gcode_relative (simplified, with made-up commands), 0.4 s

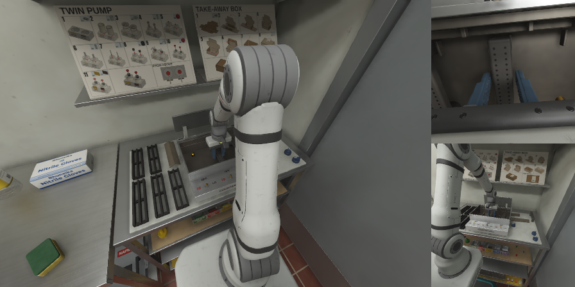R 479 -72 980, 0 0 -100, -4 100 0, 38. Base. Camera 1 121 1542, 68 -25 -68, -35 -94 0

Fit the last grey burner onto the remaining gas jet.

G91 G1 X-0.5 Y0.3 Z16.7 A0.0 B0.0 C0.0 S44.6
